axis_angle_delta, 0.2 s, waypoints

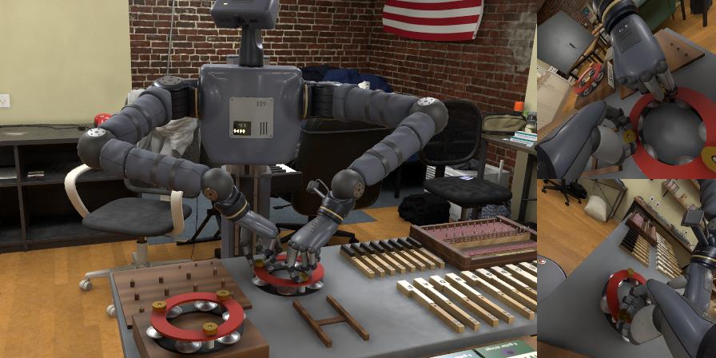R 452 3 46, 0 -1 -100, -15 99 0, 17, tips 15 31 124, 23 62 125, 7 63 125, -9 40 58, -21 40 52. L 530 97 47, 0 1 -100, -48 87 1, 16, tips 16 -31 124, 24 -62 125, 6 -63 125, -10 -41 58, -21 -40 54. Base. Camera 1655 -99 584, -96 9 -27, 9 100 3

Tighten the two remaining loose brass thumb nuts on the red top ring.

right position: 0.0 0.0 0.0; rotation: 0.01 -0.03 -1.00 14.3; gripper: 0.2; thumb: 0.1 1.3 -0.4; index: -0.1 -0.5 -0.2; middle: -0.1 -0.6 -0.2; ring: 0.0 0.1 -0.1; little: 0.0 0.1 -0.1
left position: 0.0 0.0 0.0; rotation: -0.02 0.01 -1.00 14.1; gripper: 0.2; thumb: 0.0 -1.4 -0.4; index: -0.1 0.5 -0.2; middle: 0.0 0.7 -0.3; ring: 0.0 0.0 -0.1; little: 0.0 0.0 -0.1
base: 0.0 0.0 0.0
